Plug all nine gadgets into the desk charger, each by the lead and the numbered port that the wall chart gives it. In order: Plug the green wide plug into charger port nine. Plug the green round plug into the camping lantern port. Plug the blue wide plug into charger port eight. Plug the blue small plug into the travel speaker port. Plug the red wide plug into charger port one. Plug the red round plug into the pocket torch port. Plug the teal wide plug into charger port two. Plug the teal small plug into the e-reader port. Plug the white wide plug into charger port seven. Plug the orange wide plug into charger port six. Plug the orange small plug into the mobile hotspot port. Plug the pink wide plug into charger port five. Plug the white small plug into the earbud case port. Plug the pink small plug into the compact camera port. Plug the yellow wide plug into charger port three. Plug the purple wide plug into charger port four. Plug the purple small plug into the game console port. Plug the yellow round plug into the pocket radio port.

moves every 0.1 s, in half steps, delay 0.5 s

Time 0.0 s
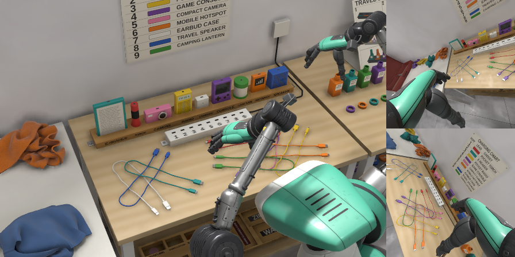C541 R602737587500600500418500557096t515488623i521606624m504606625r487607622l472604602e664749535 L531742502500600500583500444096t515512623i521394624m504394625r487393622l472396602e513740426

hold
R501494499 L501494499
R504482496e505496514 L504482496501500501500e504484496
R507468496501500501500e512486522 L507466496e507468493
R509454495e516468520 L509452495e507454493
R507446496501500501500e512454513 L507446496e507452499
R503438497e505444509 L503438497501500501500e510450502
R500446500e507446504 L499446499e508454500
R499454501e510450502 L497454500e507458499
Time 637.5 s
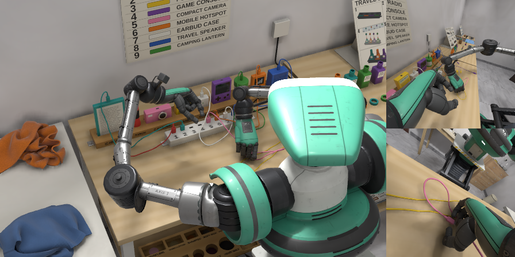C541 R551827584499600499515499401014t517526606i517567606m506544574r490540566l478539560e616757578 L506768571563567461448500415011t515472625i515435625m506457574r490460566l479461560e457758488

Rt500503500i500496501
Rt500503500i500501501
Rt500503500
Rt500499499i500499500
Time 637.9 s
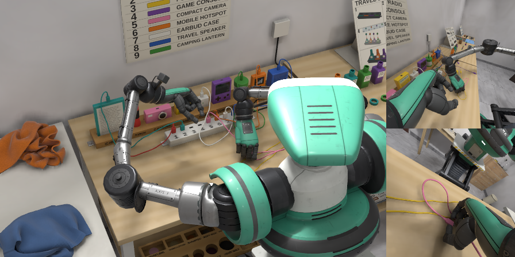C541 R551827583499600499515499401007t518531607i518562607m506544574r490540566l478539560e617757579 L506768571563567461448500415011t515472625i515435625m506457574r490460566l479461560e457758488

Rt500501498i500496499m500500499r500500499l501500499
Rt501503497i501494498m500500497r500500497l501500497
Rt501505498i501494498
R501502501t501507497i501493497m500500497r500500497l501500497
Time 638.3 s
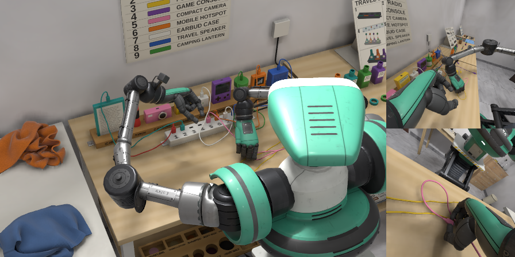C541 R551826583499600499515499401003t517534607i518560607m506544574r490540566l478539560e617757578 L506768570563567461448500415011t515472625i515435625m506457574r490460566l479461560e457758488

R501498501i501492497m500500497r500500497l501500497
R501488501t501508497m500500497r500500497
R501474501i502491497m500500497r500500497l500500498
R500458500500502500500m500500497r500500497l500500498 L503498500
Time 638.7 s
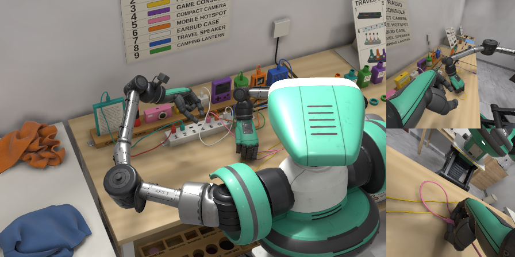C541 R551827583499600499515499401002t517535605i518559606m507544573r490540565l479539559e617757578 L506768571563567461448500415011t515472625i515435625m506457574r490460566l479461560e457758488

R499446499500506500500t501509496i502491496m500500497l500501498e508472503 L504496499
R497442500499514499500 L507494499
R496446498494524497500t501510495i501491495m500500497r499501498l500501499 L510492499
R492460497490536495500 L513490499
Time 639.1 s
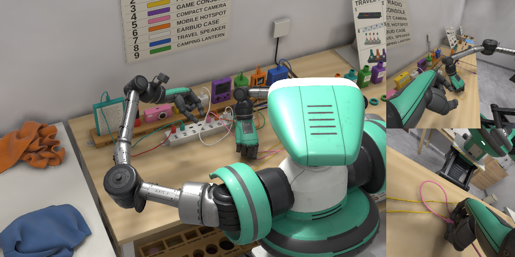C541 R551826583500600500514500401002t518535606i518559607m507544569r490540561l480539555e618756579 L506768571563567461448500415011t515472625i515435625m506457574r490460566l479461560e457758488

R489474497489548494500 L514486501
R489484497489556494500m500501499r500501499l500501499e528498501 L516484499
R487486495489558494500e535496500 L516484499
R487486495489558494500e535498500 L517484498
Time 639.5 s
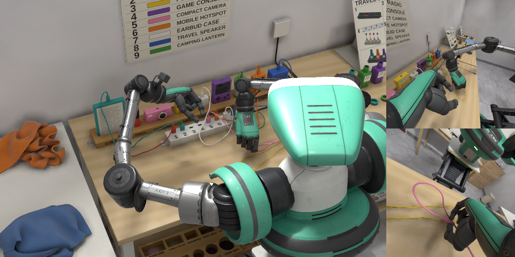C541 R551816583500600500510500400001t518535606i520558608m507544566r491540558l479540553e620751579 L507767571563567461448500415011t515472625i515435625m506457574r490460566l479461560e457758488

R487488495488556492500r500502499l500501499e537500499 L517486498
R489488497486556494500e541498497 L516486499
R489488497487558495500 L514486498
R489486497489558494500 L513488499
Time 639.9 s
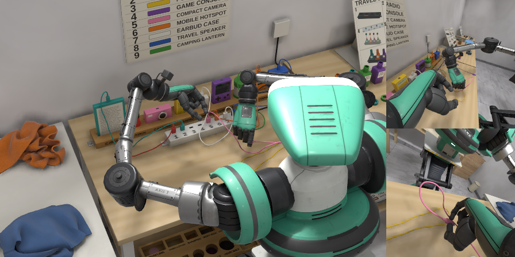C541 R549810582503600492479493403001t518535606i520558608m507544563r490541557l478541552e624751579 L510765571563567461448500415011t515472625i515435625m506457574r490460566l479461560e457757489

R489486494489558494500 L513492499e500492500
R489486494489558494500 L511498500
R490486495489558494500 L507502502
R490488495488558492500e539480491 L506508500
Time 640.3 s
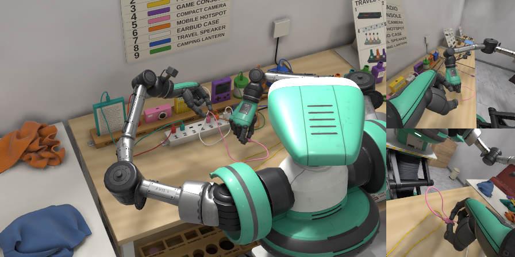C541 R546807581503598482442487420002t518535606i520558608m507545563r490543556l478542551e631750579 L513762570563567461448500415011t515472625i515435625m506457574r490460566l479461560e457757490

R490488495488558492500e537472490 L504510502
R490488495489558494500e536470489 L504510502
R489486494489558494500e529468490 L506510503
R489486494489558494500e523458490 L507510502
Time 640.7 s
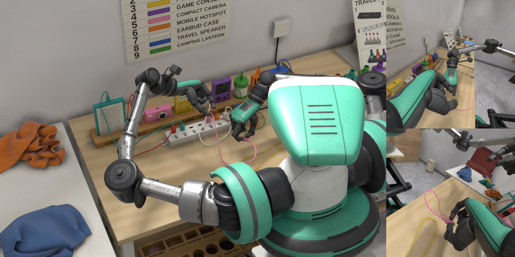C541 R544804580498597474414485451002t518535606i520558608m507545563r490543556l478542551e640749578 L516760570563567461448500415011t515472625i515435625m506457574r490460566l479461560e457755490

R490486495489558494500e512444489 L504510502
R489484497488558492500 L504508502
R489486494486558494500 L504510502
R489488494482552492500e488450492 L506512500
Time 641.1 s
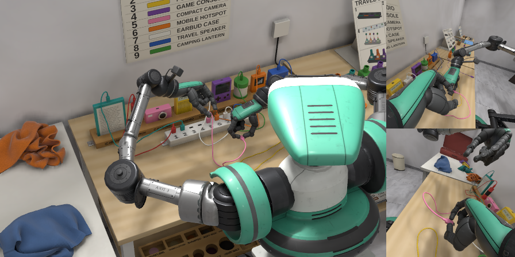C541 R541802579492594468401488491002t518535606i520558608m507545563r490543556l478542551e648744576 L516762571563567461448500415011t515472625i515435625m506457574r490460566l479461560e457756490

R489486497475546493500e490470495 L506510503
R487486498463536493500 L506510503
R489484500455528496500 L506508503
R490486498448522497500 L507508502
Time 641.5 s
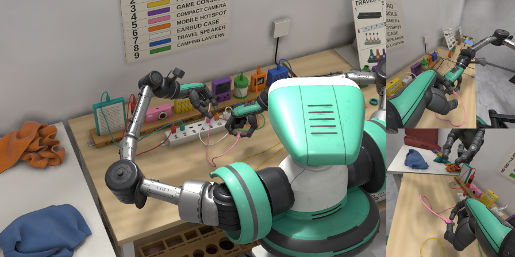C541 R539799578482592465405494531002t518535606i520558608m507545563r490543556l478542551e650733574 L518764571563567461448500415011t515472625i515435625m506457574r490460566l479461560e457757490

R490486498443520498500 L507508502
R489486497442518499500 L506508503
R489488497443518501500 L504510502
R489488497443516501500e491534508 L504510502
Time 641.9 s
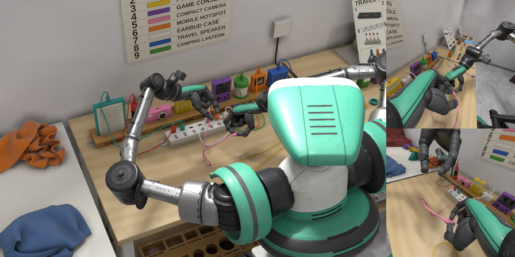C541 R536796576474586456420506560002t518535606i520558608m507545563r490543556l478542551e648726573 L519766572563567461448500415011t515472625i515435625m506457574r490460566l479461560e458758491

R490488498442516499500 L506510500
R489488497442516499500 L506510500
R490488495443518501500e503560503 L506508503
R490490493448518500500e507568499 L506508503
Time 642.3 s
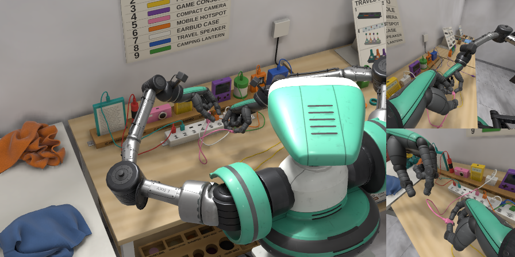C541 R534793575468565431430532563002t518535606i520558608m507545563r490543556l478542551e647734575 L520768572563567461448500415011t515472625i515435625m506457574r490460566l479461560e458759491

R493492496453516500500e507566496 L504508502
R494492497465510500500e504548496 L503506500
R496496496475506499500e502534496
R497496497486504499500
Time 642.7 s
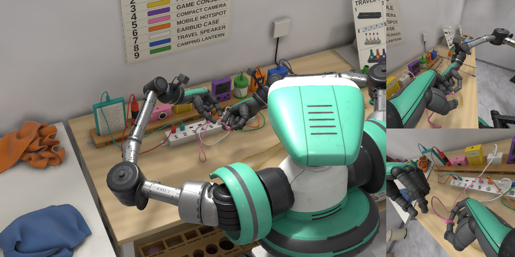C541 R531789574459534415437557553002t518535606i520558608m507545563r490543556l478542551e646741576 L521770573563567461448500415011t515472625i515435625m506457574r490460566l479461560e458760491

R499498499 L501500499
L501502499
hold
hold
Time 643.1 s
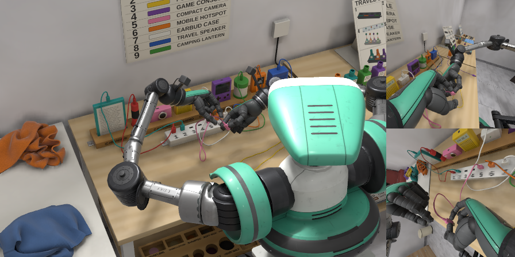C541 R529786573449506414442572539002t518535606i520558608m507545563r490543556l478542551e647753576 L522772573563567461448500415011t515472625i515435625m506457574r490460566l479461560e459760492

hold
L507500502501498501500
L514500503500496503500
L521504505501494504500
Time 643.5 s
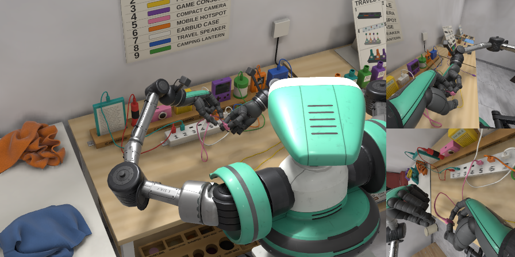C541 R529786573448500415443574535002t518535606i520558608m507545563r490543556l478542551e647755575 L522772573563567461448500415011t515472625i515435625m506457574r490460566l479461560e459760492

L525508509503492506500
L522514509503490506500
L517518509501492507500
L507524507
L503526506501498501500
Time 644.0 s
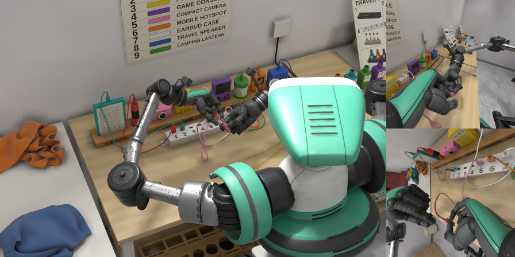C541 R529786573448500415443574535002t518535606i520558608m507545563r490543556l478542551e647755575 L523773574563567462449500414011t515472625i515435625m506457574r490460566l479461560e459760492

L501526501500498500500e497504494
L503520497
L504512496
L504508496
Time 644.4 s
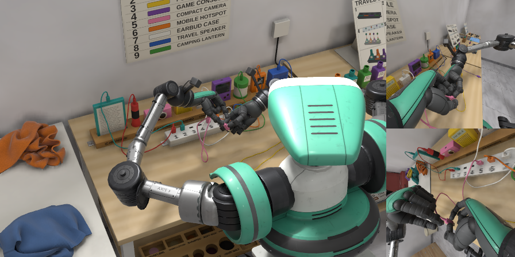C541 R529786573448500415443574535002t518535606i520558608m507545563r490543556l478542551e647755576 L527775576562571466454498411011t515472625i515435625m506457574r490460566l479461560e459760492

Lm500499501
L501502499
hold
Lm500500501
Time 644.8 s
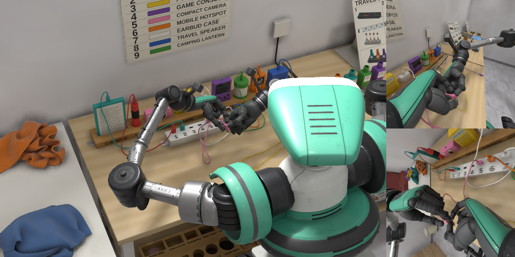C541 R529786573448500415443574535002t518535606i520558608m507545563r490543556l478542551e647755576 L528780576562571467455498411011t515472625i515435625m506457574r490460566l479461560e459761492

hold
hold
L504500499503500506500t500494500i500505500
L506500500502498511500
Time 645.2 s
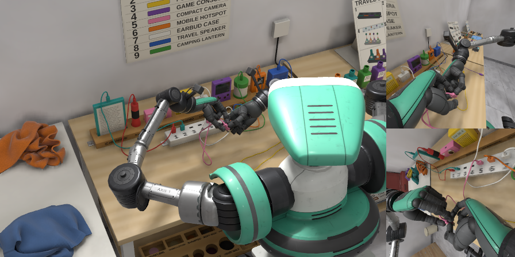C541 R529786573448500415443574535002t518535606i520558608m507545563r490543556l478542551e647755576 L528781576562571467455498411012t515472625i515435625m506456574r490460566l479461560e459762492

L504498499t500494500i501505500
Lt500494500i501505500
L501500499t500494500i501505500
Lt500494500i500506500
Lt500494498i500505498m500500499l500500499
Lt501488496i502511496m500500497r500500497l500500498
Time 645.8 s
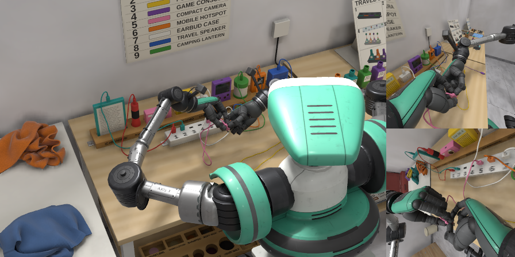C541 R529786573448500415443574535002t518535606i520558608m507545563r490543556l478542551e647755576 L528782576559574468456497410005t515467625i515439626m506456574r490460566l479461560e459761492

Lt501485495i502513495l501500497
Lm500500497r500500497l501499497
Lm500500497r500500497
Li502512496m500500497r500500497l501499498
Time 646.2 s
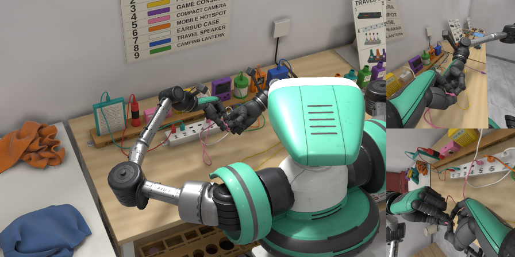C541 R529786573448500415443574535002t517535606i519558608m507545563r490543556l478542551e647755576 L528781576559574468456497410000t515464626i516443626m506456574r490460566l479461560e459760492

Lm500500497r500500497l500500498
hold
Lm500500497r500499497l500500498
Rt501506497i500494497
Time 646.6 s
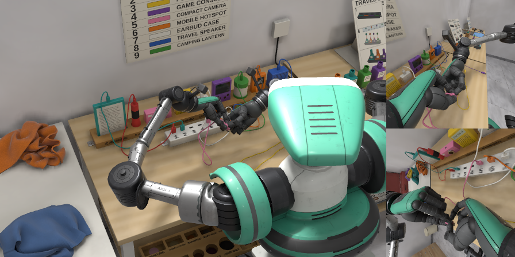C541 R529786573448500415443574535002t517535606i520558608m507545563r490543556l478542551e647755576 L529782576559574468456497410000t515462625i516444625m506456570r490460563l479460556e459761492

Rt500501500i500499500 Lm500500497r500499498l500499498
Rt500499500i500501500
Rt500498500i500502500 Lt501488497i502511497m500499498r500499499l500499498
Rt500498500i500503500 Lt501489497i502510497l500499499
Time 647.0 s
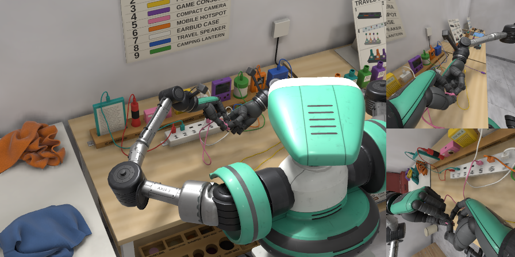C541 R529786573448500415443574535002t517535606i520558608m507545563r490543556l478542551e647755576 L529782576559574468456497410000t515462625i516444626m506456567r490460559l479460554e459760492

Rt501497501i500503500 Lt501493498i501507498m500500501r500498500
Rt501495501i500505500m500499503r500498502l500499502 Lm500501502r500499501l501500502
Rt501495500i499504500m500499507r500499504l500499503 Li501508498m500501503r500500502l501501502
Rt500499499m500498507r500497505l501498506 Lm500501503r500501502l501501502
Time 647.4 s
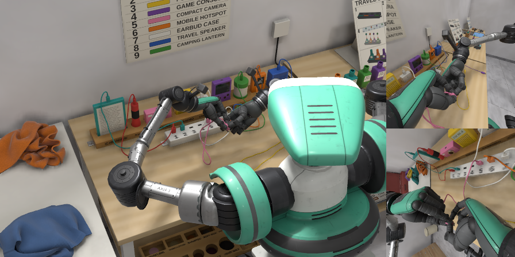C541 R529786573448500415443574535003t517533607i519559608m507545563r490543556l478542551e647755576 L529782576559574468456497410000t515462625i516444626m506456564r490459557l478459552e459760492

Ri499501500m500500506r500499506l501499503
Rm500500505
Rr500501503l500500502
Rr500500502
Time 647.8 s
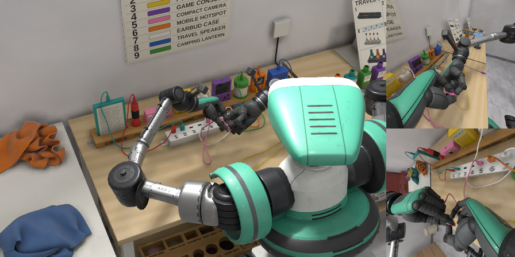C541 R529786573448500415443574535010t518529607i519563608m507544565r490542557l478541552e647755576 L529782576559574468456497410000t514462625i516443626m506456565r490457557l478459552e459761492

Rr500500502
Rl500500502
R506502500
R511506503
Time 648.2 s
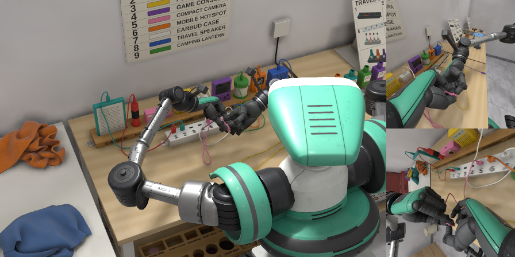C541 R529786573448500415443574535011t518529606i518565608m507543573r490540563l478540556e647755576 L529782576559574468456497410000t514462625i516443627m506456567r490458559l479459553e459761492

R520510506l501499501
R526512514 L497498503501498501500
R537514525 L487498509500494506500
R543514537501498501500 L471498519501488513500
R541510541508496503500 L452500531502478520500
R530502532517492503500 L435498544503470527500
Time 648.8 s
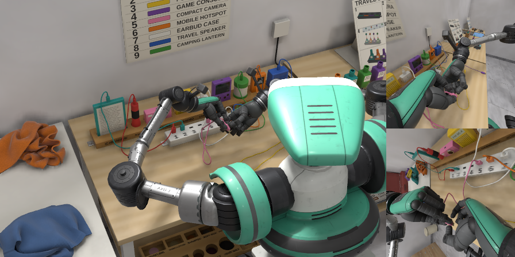C541 R530786573448500415443574535010t518529606i518565608m507543574r490541566l478540559e648756575 L529782576559574468456497410000t514462625i516443627m506456567r490458559l479459553e459761492

R514496515527490505500 L419498556503462533500
R497488500537486507500e496482504 L411498563503458538500t501491497i501509497m500500501r500500501l500500501e501458513
R486486485544482509500e494478505 L407498565503456538500t501490497e505456517
R480482478545482510500e490480507 L407498567504456540500t501489497i501510497m500500499r499500500l500500499
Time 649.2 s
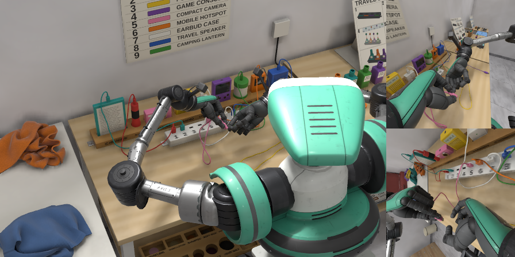C541 R536789578448501415443574535010t518529606i518565608m507543574r490540566l479539560e652757574 L526782578557577471460495409000t514462625i516444627m506456567r490458559l479459553e458759492

R478484474544482509500e491482505 L407500567504454540500t502488496i502511496m500499498r499499498
R478482474545482507500e491478505 L410500567503456541500t502487496i502513496m500500497l500499498
R480482475546482509500e493478504 L413502568503458538500t502487496i502514495m500500497r500499498
R481484474546482509500e493478504 L420506569503462535500m500499498r500499498l500499499
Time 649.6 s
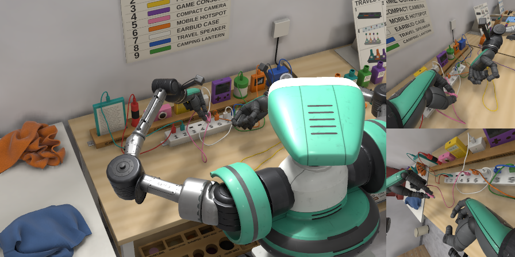C541 R540790582454514412437565543010t518529606i518565608m507543574r490540566l479539560e653756574 L510782589545588485485491402000t514462625i516444627m506456567r490458559l479459554e458753493

R480484472545482510500e493478504 L429512571503470527500m500499498l500500499
R478482474545482510500 L442518567502480520500i502513496
R480482472546482509500 L460526559501490513500
R481484474544482509500 L474532549501496507500
